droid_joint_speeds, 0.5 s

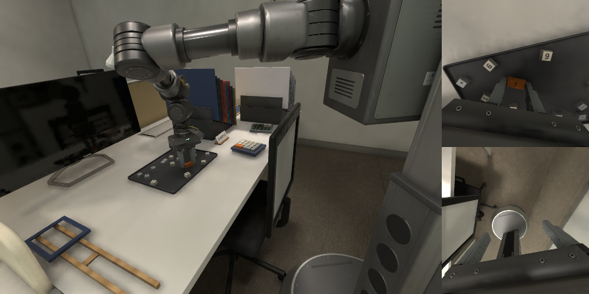R joints 124 25 -103 141 -67 21 -153, 351 -163 1034, 0 0 -100, 0 -100 0, 110. L joints 78 86 -109 104 -60 -8 137, 314 586 768, 0 1 -100, -52 85 0, 37. Torso joints 709. Camera -436 486 1184, 90 -4 -43, -7 -100 -6

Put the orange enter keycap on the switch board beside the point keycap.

[0.00, 0.00, 0.00, -0.01, 0.00, 0.00, -0.01, 0.00, 0.14, -0.14, 0.14, 0.23, -0.31, -0.01, 0.21, 0.69, 0.000]
